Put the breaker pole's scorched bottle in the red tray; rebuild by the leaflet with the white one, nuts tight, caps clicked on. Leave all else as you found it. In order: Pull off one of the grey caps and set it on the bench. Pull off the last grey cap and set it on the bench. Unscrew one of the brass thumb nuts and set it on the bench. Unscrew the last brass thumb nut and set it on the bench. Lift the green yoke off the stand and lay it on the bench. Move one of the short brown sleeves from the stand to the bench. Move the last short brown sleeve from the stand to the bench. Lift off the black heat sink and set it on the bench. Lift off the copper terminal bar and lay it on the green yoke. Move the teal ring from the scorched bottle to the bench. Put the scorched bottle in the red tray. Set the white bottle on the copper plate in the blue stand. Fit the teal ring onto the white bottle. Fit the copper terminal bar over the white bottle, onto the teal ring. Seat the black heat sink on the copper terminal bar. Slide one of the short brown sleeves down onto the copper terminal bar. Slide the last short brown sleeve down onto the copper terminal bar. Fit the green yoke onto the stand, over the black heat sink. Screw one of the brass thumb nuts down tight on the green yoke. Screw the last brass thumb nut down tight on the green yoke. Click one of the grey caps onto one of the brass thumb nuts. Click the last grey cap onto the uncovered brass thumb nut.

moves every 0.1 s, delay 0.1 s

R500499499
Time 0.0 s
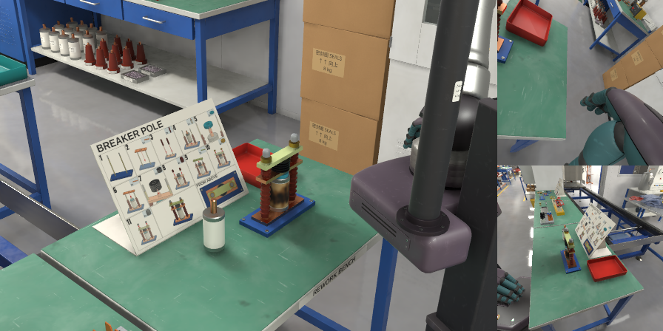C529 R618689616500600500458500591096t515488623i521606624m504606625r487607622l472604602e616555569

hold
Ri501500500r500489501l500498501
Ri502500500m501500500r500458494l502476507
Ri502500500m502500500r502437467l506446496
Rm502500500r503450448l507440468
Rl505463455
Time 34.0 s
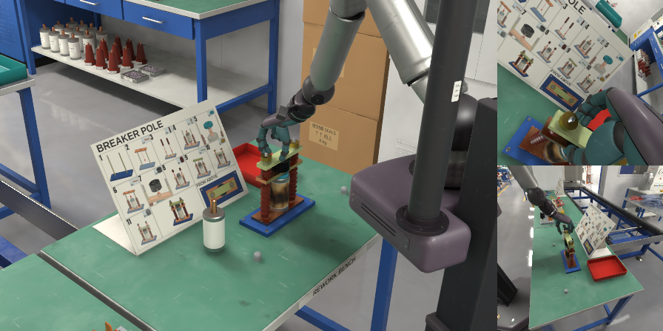C529 R518685604500600500424500565037t514522624i523575626m506572625r491540566l479540559e558555553

R487500470e485499478
R483500493e493504497
R476500519m501493499e501509518
R484500527e506508524
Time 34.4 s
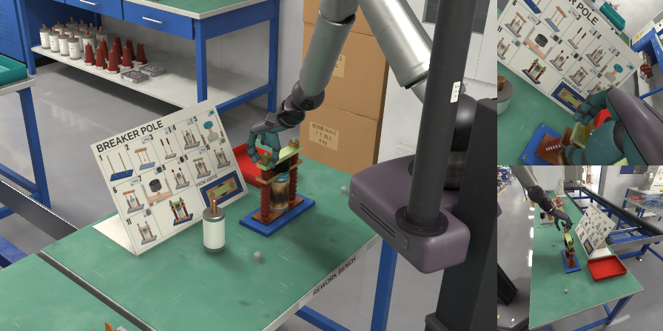C529 R512685597500600500424500565036t515521624i524571625m506573625r491540566l479540559e553554546

R501499521m500499500e509504518
R516499513e511500513
R520498515t498501500e514500514
R515499521t495501500m500501500e516502519
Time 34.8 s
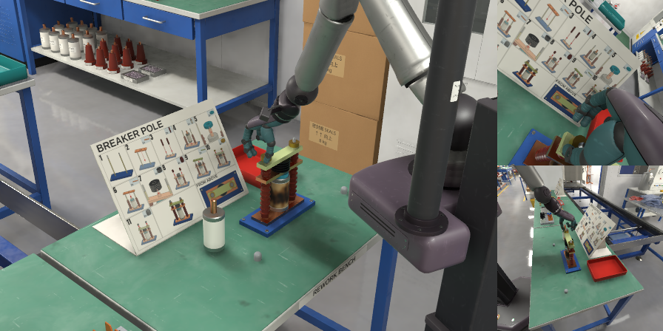C529 R511685604500600500424500565036t520520624i524571625m506571625r491540566l479540559e555556553

R510499523t493503500e515504520
R521499508e511498507
R534499490t496508499e506492494
R527498481t500503499e500492488
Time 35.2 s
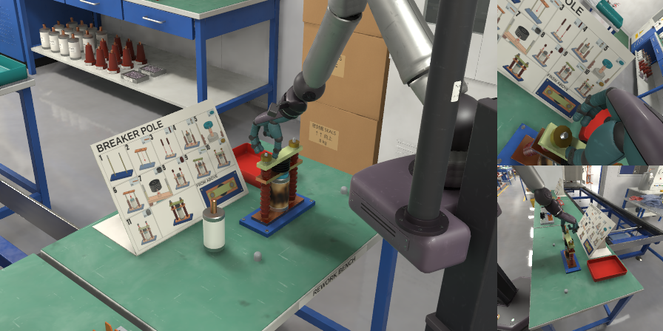C529 R516685610500600500424500565036t513521625i524571625m506572625r491540566l479540559e560556558

R506498482t502500500e494496488
R484499481e486500485
R475500474e480501479
R479500467e480499474
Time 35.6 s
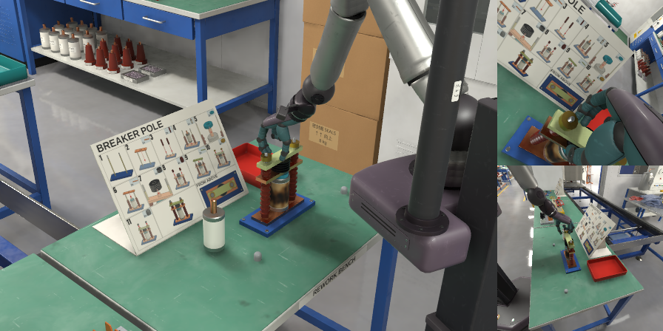C529 R518685604500600500424500565037t514522624i523575626m506572625r491540566l479540559e559554554

R488499470e484499477
R484500494m500495499e492504497
R477500521m499495499e501509518
R484500528e506509524
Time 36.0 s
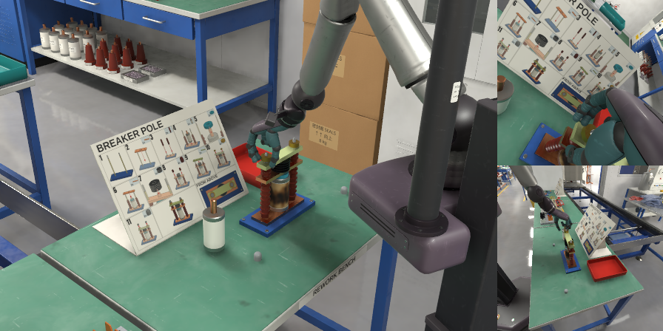C529 R512685597500600501424500564035t515522625i524571625m507572625r491540566l479540559e553554547

R501500519e509503517
R516498506m500501500e510498507
R522497501t498506500i500495500m500495500e509496503
R517498501t498502499e506498502
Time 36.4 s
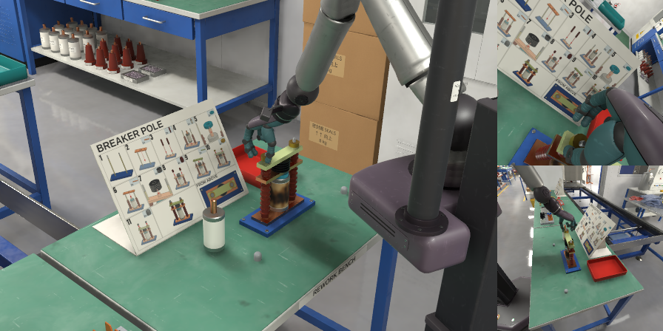C529 R511685603500600500424500565036t516521625i524571625m506571625r491540566l479540559e556556553

R510500500i500495500e502500502
Ri500495500m501495500e499501501
Rt500499500i500495500m501495500
Ri500498500m500495500
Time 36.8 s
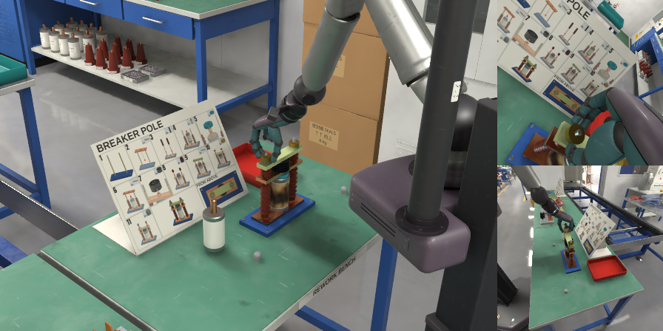C529 R514685604500600500424500565027t515523624i524565626m506565625r491540566l479540559e557555553

Rt500502500m500499499r500500499
R502498499t500508499i499497499m499497498r500500498l500500499
R502495499t501514497i499493498m500494497r500500497l500500497
Rt501515496i499492497m500493497r500500497
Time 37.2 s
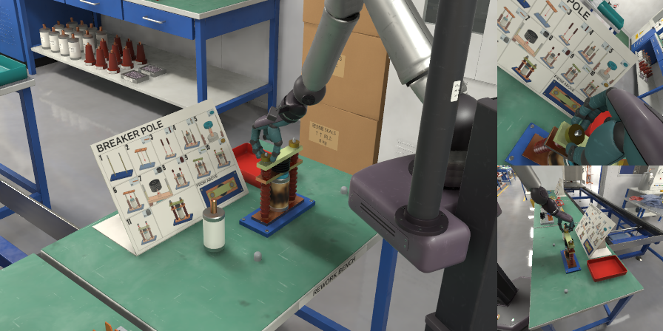C529 R514685604500600500424500565024t515525624i524564626m506564625r491540565l479540559e557555553

Rt501515496i499490497m500491497r500500497l501500498
Rr500500497l501501498
Rm499491497r500500497l500500498
Rr499500497l500500498
